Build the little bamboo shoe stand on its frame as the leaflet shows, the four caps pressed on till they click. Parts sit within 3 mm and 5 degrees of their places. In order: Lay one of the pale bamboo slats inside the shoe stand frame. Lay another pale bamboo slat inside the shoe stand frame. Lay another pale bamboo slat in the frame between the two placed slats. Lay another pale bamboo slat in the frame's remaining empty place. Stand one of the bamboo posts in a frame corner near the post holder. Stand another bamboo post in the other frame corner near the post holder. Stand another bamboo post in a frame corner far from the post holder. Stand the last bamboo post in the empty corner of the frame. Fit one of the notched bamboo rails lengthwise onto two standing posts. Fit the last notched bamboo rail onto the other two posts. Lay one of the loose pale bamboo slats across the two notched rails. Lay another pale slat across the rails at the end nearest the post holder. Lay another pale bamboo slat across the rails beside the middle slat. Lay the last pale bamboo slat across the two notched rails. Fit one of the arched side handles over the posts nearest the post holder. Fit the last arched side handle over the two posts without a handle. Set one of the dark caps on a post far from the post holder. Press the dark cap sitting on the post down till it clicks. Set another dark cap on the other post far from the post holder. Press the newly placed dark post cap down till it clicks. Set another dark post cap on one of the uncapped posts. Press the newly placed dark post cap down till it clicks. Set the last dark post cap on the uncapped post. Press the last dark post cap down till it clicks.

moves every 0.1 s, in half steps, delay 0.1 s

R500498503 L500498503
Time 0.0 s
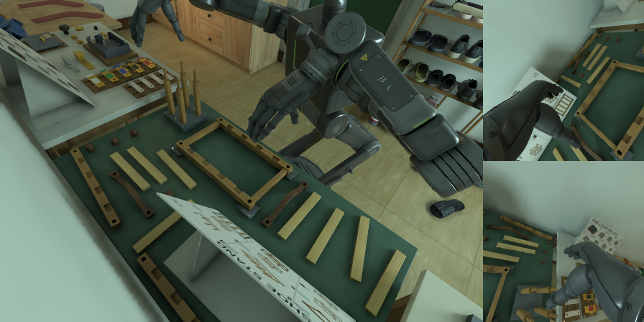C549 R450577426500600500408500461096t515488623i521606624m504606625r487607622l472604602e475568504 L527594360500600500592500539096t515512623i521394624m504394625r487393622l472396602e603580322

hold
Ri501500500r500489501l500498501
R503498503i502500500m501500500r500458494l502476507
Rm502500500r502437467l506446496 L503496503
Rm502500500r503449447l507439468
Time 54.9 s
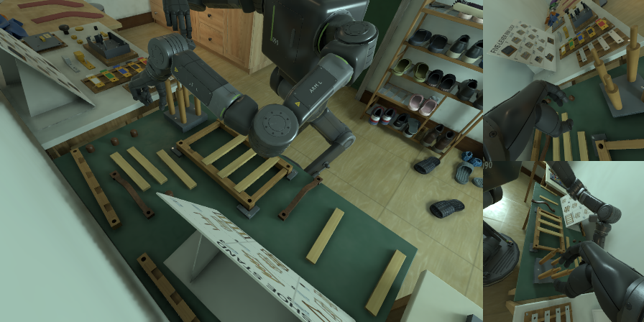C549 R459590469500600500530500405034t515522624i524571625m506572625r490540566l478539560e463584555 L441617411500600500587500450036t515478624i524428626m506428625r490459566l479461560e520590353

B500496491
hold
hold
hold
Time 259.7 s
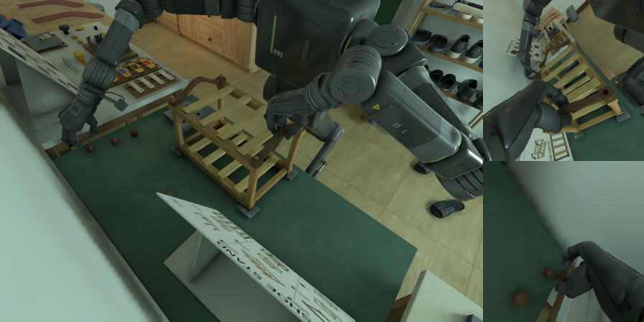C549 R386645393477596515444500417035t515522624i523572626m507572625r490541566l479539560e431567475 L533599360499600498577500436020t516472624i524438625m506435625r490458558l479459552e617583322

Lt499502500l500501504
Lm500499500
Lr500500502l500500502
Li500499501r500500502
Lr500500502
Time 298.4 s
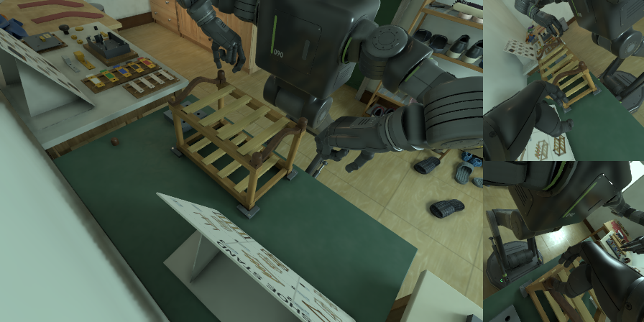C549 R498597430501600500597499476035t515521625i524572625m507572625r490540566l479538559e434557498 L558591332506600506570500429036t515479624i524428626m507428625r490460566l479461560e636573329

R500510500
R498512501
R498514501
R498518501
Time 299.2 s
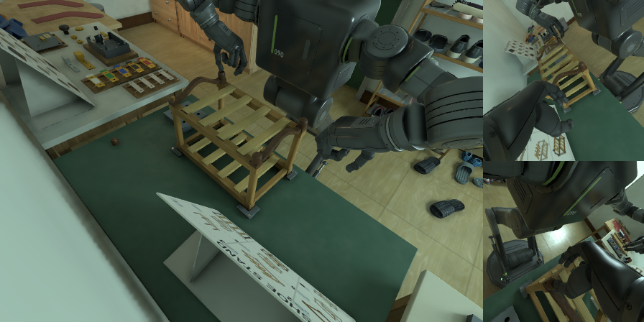C549 R499598430499600500597501476034t514522624i524572625m507572625r490540566l478538559e434557497 L558591332506600506570500429036t515479624i524428626m507428625r490460566l479461560e636573329

R498506501501500497500
R498494501499502498500t502500501
R493476499499506498500e503486510
R482462496499512498500t501500501
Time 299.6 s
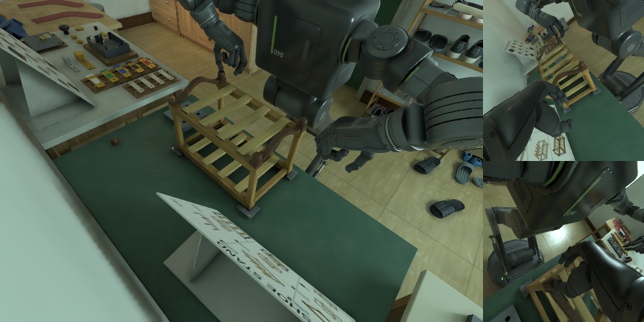C549 R498597429498600500597501474035t516522624i524572625m507572625r490540566l478538559e435556498 L557591332506600506570500429036t515479624i524428626m507428625r490460566l479461560e636574329

R457462490499522498500t499500500
R436472484499532498500
R418482482502538499500
R412490479500540500500
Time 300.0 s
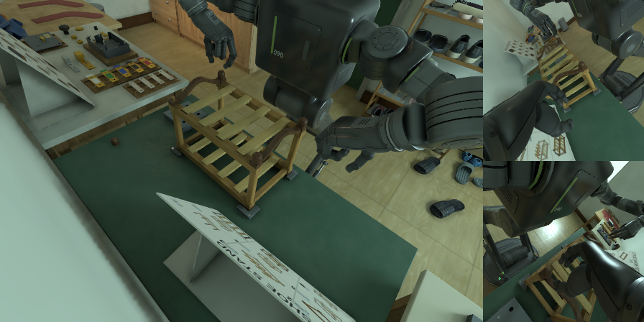C549 R487591427499600500590500456035t515522625i524572625m507572625r490540566l478538559e437556505 L558591332506600506570500429036t515479624i524428626m507428625r490460566l479461560e636574329

R411498477500540500500
R413504476500540500500
R413508476500540500500e507504521
R413512476500542500500e507502517
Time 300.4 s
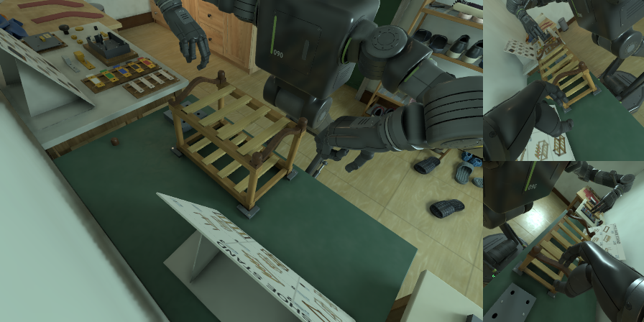C549 R469591422500600500574500432035t515522624i524572625m507572625r490540566l478538559e439558510 L557591332506600506570500429036t515479624i524428626m507428625r490460566l479461560e636574329

R416516477501540502500
R416524477501540502500
R419530475498540501500
R422540475498542501500
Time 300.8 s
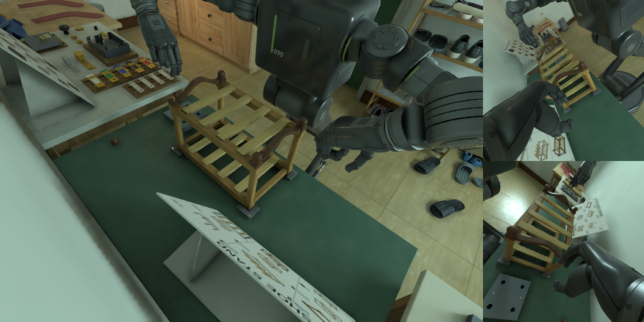C549 R452596417500600501552500414035t515522624i524572625m507572625r490540566l478538559e439559511 L557591332506600506570500429036t515479624i524428626m507428625r490460566l479461560e636573329

R425546478498540501500
R428552479501540502500
R433556478500540500500
R437558478498540501500
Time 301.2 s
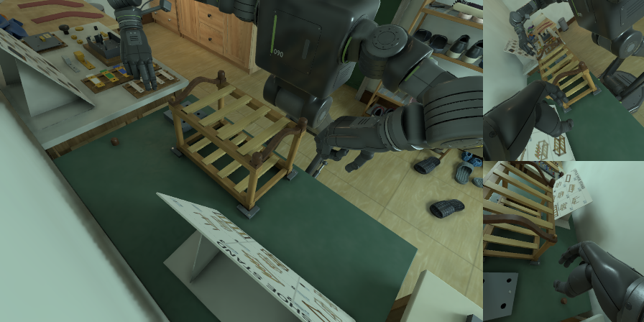C549 R438606412501600501526501403035t515522624i524572625m507572625r490540566l478538559e439562511 L557591332506600506570500429036t515479624i524428626m507428625r490460566l479461560e636573329

R438562480498542501500e496506493
R442564482499542503500e494504485
R442564482499540503500
R443568484500540500500
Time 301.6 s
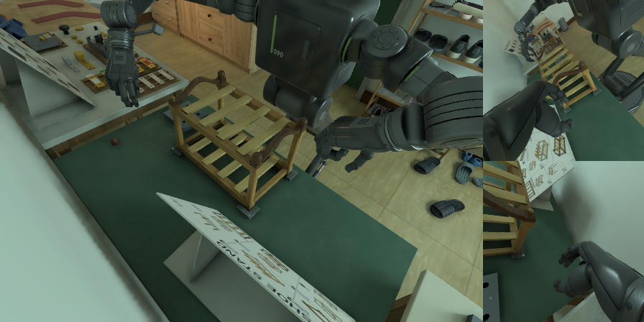C549 R425619408500600500497500400035t515522624i524572625m507572625r490540566l478538559e438564508 L557591332506600506570500429036t515479624i524428626m507428625r490460566l479461560e636573329

R443566484500540500500
R443566484500540500500
R443566484499540503500
R444566486499538503500
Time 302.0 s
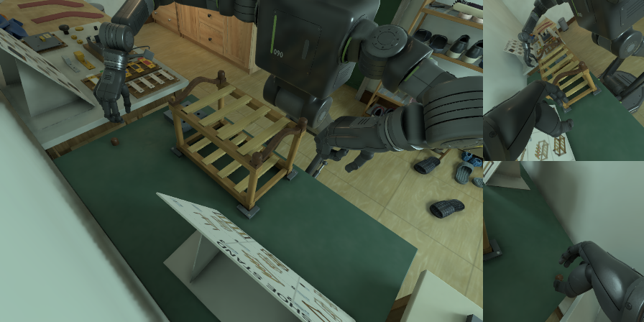C549 R413633405501600500469501405035t515522624i524572625m507572625r490540566l478538559e436567503 L557591332506600506570500429036t515479624i524428626m507428625r490460566l479461560e636573329

R447558488498532501500
R453550490498524501500
R466536492500516500500e493510472
R479524496501508502500e494502478
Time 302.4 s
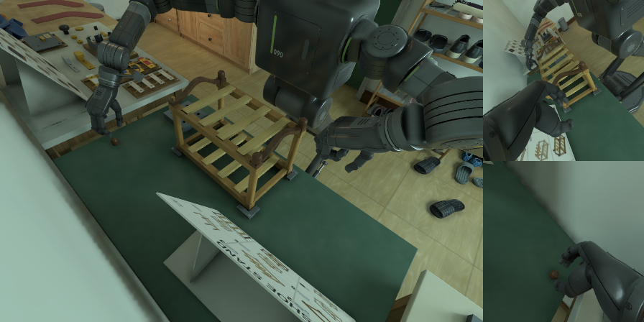C549 R404644403501600500453501412035t515522624i524572625m507572625r490540566l478538559e434571496 L557591332506600506570500429036t515479624i524428626m507428625r490460566l479461560e636573329

R490508499
hold
hold
hold
hold
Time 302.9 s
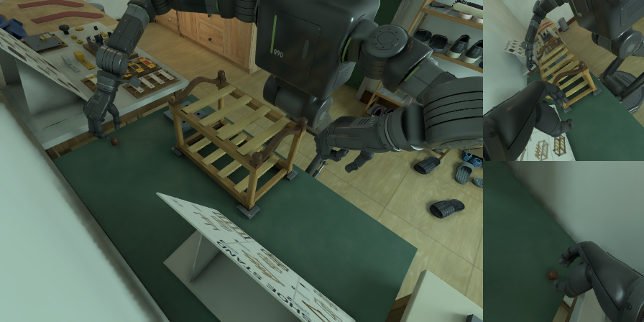C549 R402645403500600500452500412035t515522624i524572625m507572625r490540566l478538559e434570495 L557591332506600506570500429036t515479624i524428626m507428625r490460566l479461560e636573329

hold
R503498501
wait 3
R500510500
R500522500
R502532499
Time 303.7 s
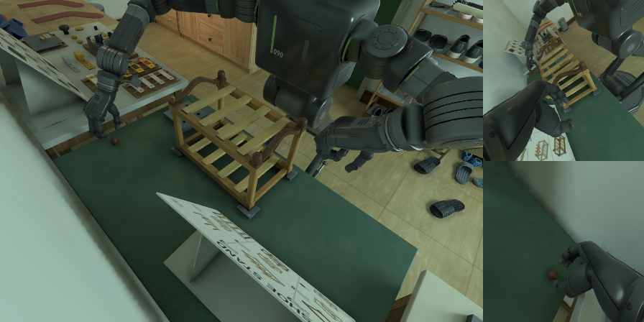C549 R403647403500600500452500412035t515522624i524572625m507572625r490540566l478538559e433571494 L557591332506600506570500429036t515479624i524428626m507428625r490460566l479461560e636573329

R502532499
R501528502
R501520502t500503500i500497500m500497500
R501512502t500505500i500495500m500495500
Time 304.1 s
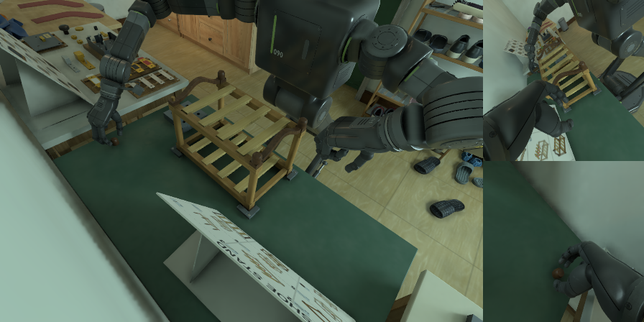C549 R403653403500600500452500412035t515522624i524572625m507572625r490540566l478538559e433574493 L557591332506600506570500429036t515479624i524428626m507428625r490460566l479461560e636573329

R500506500t500505500i500495500m500495500
R500502500t500505500i500495500m500495500
Rt500505500i500495500m500495500
Rt500504500i500495500m500495500
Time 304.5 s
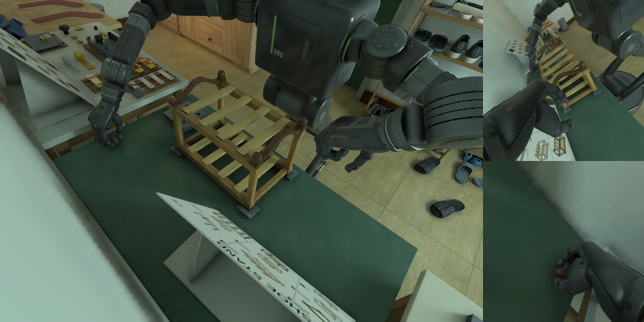C549 R403655402500600500452500413022t515528624i524565625m506565625r490540566l478538559e433574493 L557591332506600506570500429036t515479624i524428626m507428625r490460566l479461560e636573329

Rt500499500i500495500m500499500
Rt500499500i500495500
Rt500503499i500499499m500498499
Rt501509498i500499499m500496499r500500499l501501499
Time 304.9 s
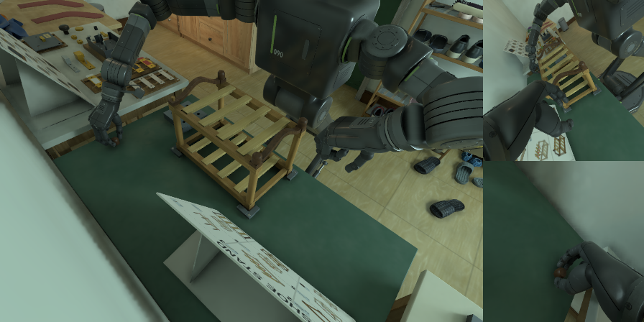C549 R403654402500600500452500412020t515527625i524561626m507564625r490540566l478538559e433574493 L557591332506600506570500429036t515479624i524428626m507428625r490460566l479461560e636573329

Rt501510498r500500497l501501498
Ri499498499l501500497
Rt500507498i499497499r500500497l500500497
Rm499496498r500500497
